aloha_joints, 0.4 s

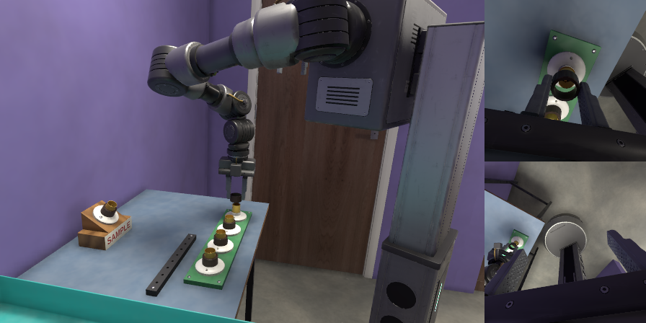R joints 150 25 -138 117 -52 40 -172, 453 -239 485, 0 0 -100, -26 -97 0, 110. L joints 78 14 -114 111 -69 -20 131, 392 112 88, 1 0 -100, -81 -59 -1, 36. Torso joints 861. Camera -242 795 453, 65 -72 -26, -74 -68 4
[1.369, 0.249, -1.982, 1.930, -1.201, -0.349, 2.284, 0.33, 2.622, 0.434, -2.404, 2.039, -0.913, 0.704, -3.008, 1.00, 0.861]

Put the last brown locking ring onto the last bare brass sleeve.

[1.355, 0.257, -1.982, 1.931, -1.197, -0.357, 2.332, 0.24, 2.622, 0.434, -2.404, 2.039, -0.914, 0.704, -3.009, 1.00, 0.860]
